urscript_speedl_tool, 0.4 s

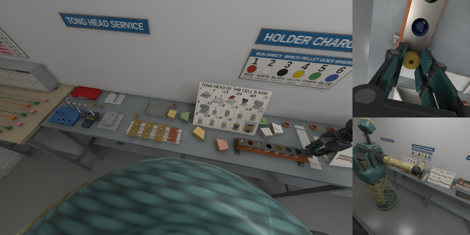R 744 671 264, 0 100 -2, 21 2 98, 25. Base. Camera 1636, 0 81 59, 100 0 0

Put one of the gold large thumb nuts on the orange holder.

speedl(in_tool([-0.002, 0.001, 0.018, 0.00, 0.00, 0.00]), a=5)
rq_move(205)
set_base([0.000, 0.000, 0.000])
